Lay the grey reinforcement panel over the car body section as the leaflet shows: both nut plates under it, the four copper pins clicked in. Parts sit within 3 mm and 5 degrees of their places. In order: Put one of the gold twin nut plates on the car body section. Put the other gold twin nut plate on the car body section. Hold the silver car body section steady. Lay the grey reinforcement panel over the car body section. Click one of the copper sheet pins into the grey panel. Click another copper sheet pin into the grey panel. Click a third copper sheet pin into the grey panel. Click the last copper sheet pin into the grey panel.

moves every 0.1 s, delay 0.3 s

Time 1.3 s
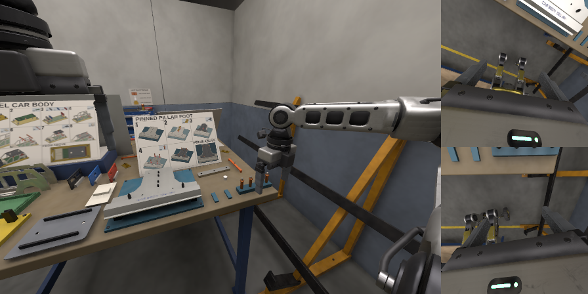C521 R541574345500600500585500553110e598516301 L442526297500600500585500553110e415486232 E467522

hold
R500498500 L500498500
R500491500e500491500 L500491500e500491500
R500483500e500482500 L500483500e500482500
R500476500e500478500 L500477500e501478500
R500475500e500478499 L500475500e501479501
R500477500e500478499 L500476500e501479501
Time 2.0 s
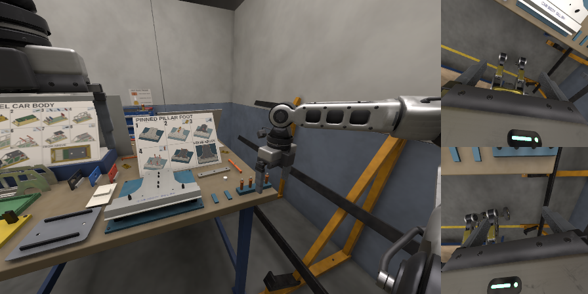C521 R541574345500600500585500553110e598517301 L442525297500600500585500553110e415487232 E467522

R500479500e500479500 L500479500e500479500
R500479500e500479500 L500480500e500479500
R500480500e500480500 L500480500e500479500
R500485500e500482501 L500484500e498480500
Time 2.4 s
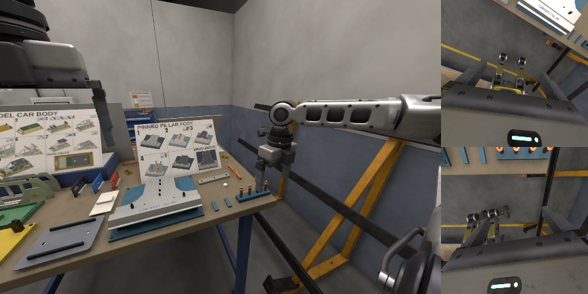C521 R541573345500600500585500553110e598516301 L442524297500600500585500553110e416487232 E467522

R500493500e500489501 Le498487500
L500499500
hold
hold
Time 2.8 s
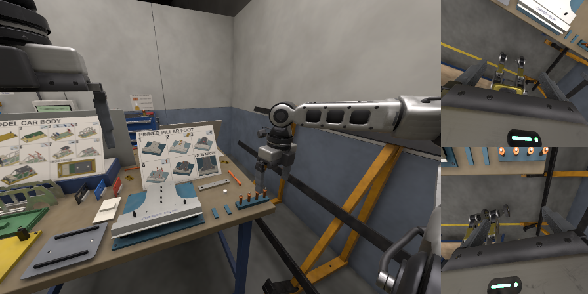C521 R541574345500600500585500553110e598516301 L442526297500600500585500553110e415487232 E467522

L500499500
L500500500
L495509496
L489521490
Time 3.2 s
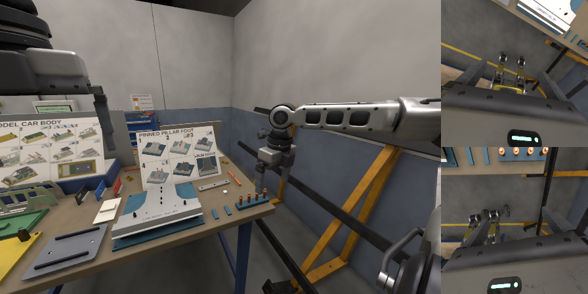C521 R541574345500600500585500553110e598516301 L442526297500600500585500553110e415486232 E467522

L483531484
L480538481e474509480
L479542479e475511479
R500500500 L478542479e475513480
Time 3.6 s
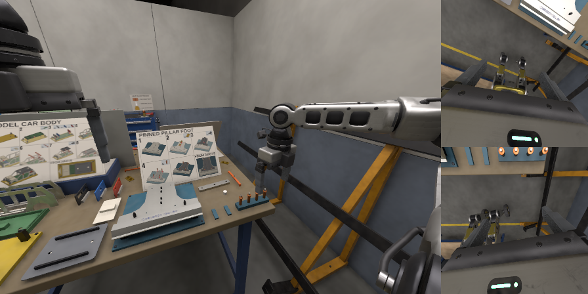C521 R541574345500600500585500553110e598516301 L439532294500600500585500553110e412487229 E467522

L478542479e476515481
L478542479e478516481
L478542479
L478541479
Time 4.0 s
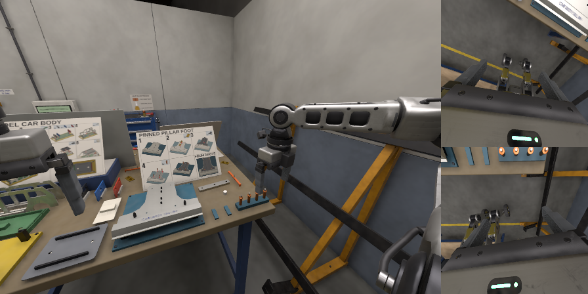C521 R541574345500600500585500553110e598516301 L429551285500600500585500553110e400492221 E467522

L479541479
L479541480e481526483
L482535483e483526486
L486527487e487522488
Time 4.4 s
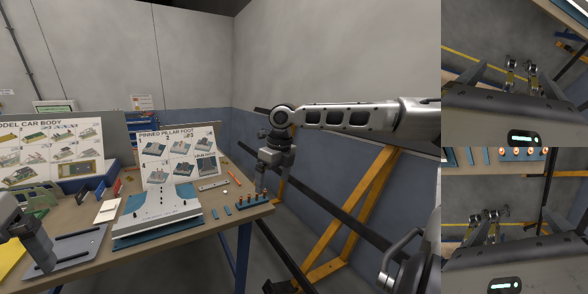C521 R541574345500600500585500553110e598516301 L420569276500600500585500553110e390500213 E467522

L492515492e493513493
Le497506498
hold
hold
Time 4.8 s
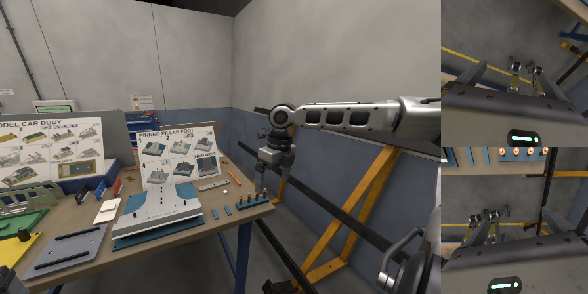C521 R541574345500600500585500553110e598516301 L413583269500600500585500553110e383511206 E467522

hold
L500500500
R501500500500501500500
R502501499500502501500
R503502499499502502500
R504503499499503502500e505505496
